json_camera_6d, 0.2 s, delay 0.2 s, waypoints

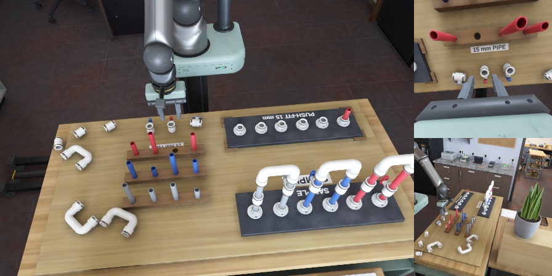R -114 -71 953, 4 60 80, -100 9 -2, 40. Base. Camera 803, -4 -60 -80
{"arm": {"position": [-0.114, -0.071, 0.953], "rotation": [0.079, 0.794, -0.603, -0.996, 0.086, -0.017], "gripper": 0.040}, "base": [0.000, 0.000, 0.000]}

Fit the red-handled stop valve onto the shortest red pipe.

{"arm": {"position": [-0.117, -0.064, 0.961], "rotation": [0.067, 0.795, -0.603, -0.997, 0.078, -0.008], "gripper": 0.040}, "base": [0.000, -0.001, 0.000]}
